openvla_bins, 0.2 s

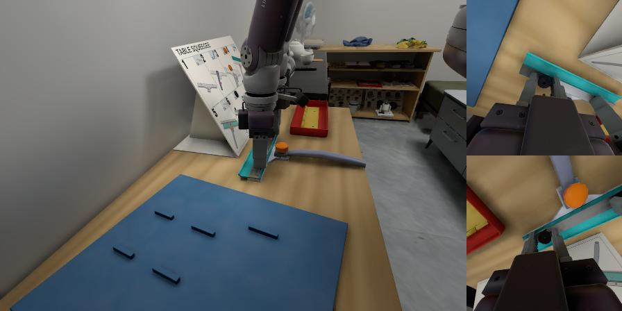R 106 -65 690, 5 88 48, -60 41 -68, 32. L 60 6 566, 3 87 49, 4 -49 87, 32. Base. Camera 314, -4 -87 -48

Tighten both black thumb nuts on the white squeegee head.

128 128 128 128 127 127 53 128 128 128 129 128 127 54 128 128 128
